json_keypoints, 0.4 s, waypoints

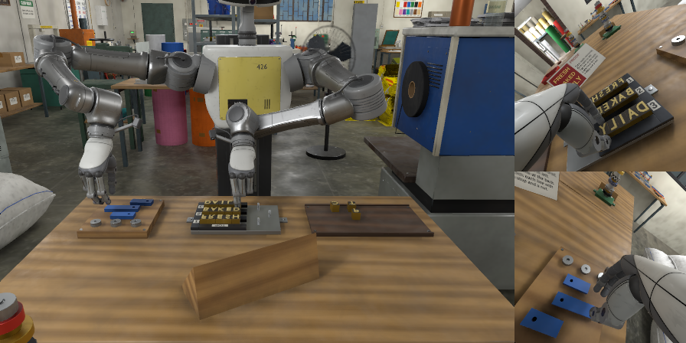R 493 -428 74, -20 6 -98, 93 -30 -21, 27, tips 15 29 134, 25 72 135, 7 73 136, -11 44 71. L 507 -89 41, 2 -1 -100, -100 9 -2, 13, tips 15 -29 134, 17 -69 136, 7 -48 68, -11 -47 60. Base. Camera 1478 -184 478, -93 14 -34, 15 99 0
{"right": {"points": [517.5, -435.5, 191.4, 471.1, -420.8, 79.2, 514.9, -435.1, 69.1], "thumb": [15.1, 29.4, 133.9], "index": [25.4, 72.3, 135.4], "middle": [6.6, 73.0, 135.7], "ring": [-11.0, 43.5, 71.4]}, "left": {"points": [505.0, -88.1, 160.8, 490.7, -87.7, 40.5, 523.7, -90.6, 41.1], "thumb": [15.1, -29.4, 134.2], "index": [17.0, -69.1, 135.9], "middle": [7.0, -48.3, 67.8], "ring": [-10.6, -46.7, 60.3]}, "base": [0.0, 0.0, 0.000]}

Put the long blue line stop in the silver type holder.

{"right": {"points": [478.4, -400.0, 175.0, 457.1, -396.2, 54.6, 503.8, -403.0, 55.4], "thumb": [14.9, 29.1, 133.9], "index": [25.4, 72.2, 135.5], "middle": [6.6, 72.9, 135.9], "ring": [-11.0, 43.5, 72.0]}, "left": {"points": [513.0, -63.6, 188.8, 498.2, -63.0, 68.4, 532.9, -66.1, 69.2], "thumb": [14.9, -29.5, 134.2], "index": [16.0, -72.4, 135.9], "middle": [7.0, -47.3, 73.8], "ring": [-10.6, -43.7, 67.3]}}
